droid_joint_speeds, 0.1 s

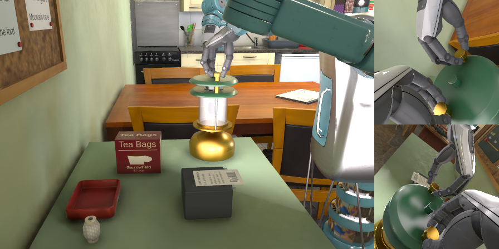R joints 109 37 -85 93 118 -70 -32, 489 -83 287, -1 0 -100, 5 100 0, 17, tips 15 31 124, 24 63 125, 6 63 125. L joints 118 27 -88 119 74 -83 77, 449 28 286, 0 1 -100, -95 30 0, 17, tips 15 -31 124, 24 -63 125, 6 -63 124. Torso joints 275. Base. Camera 312 959 441, 23 -92 -32, -97 -24 0

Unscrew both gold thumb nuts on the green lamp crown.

[-0.18, -0.77, 0.27, -1.23, 0.41, -1.47, -2.17, 0.98, 0.000, 0.000, 0.000, 0.000, 0.000, 0.000, 0.000, 0.000, 0.000, 0.34, -0.78, -0.32, -0.53, 0.46, -1.02, 2.14, 0.98, 0.000, 0.000, 0.000, 0.000, 0.000, 0.000, 0.000, 0.000, 0.000, 0.000, 0.000, 0.000, 0.00]
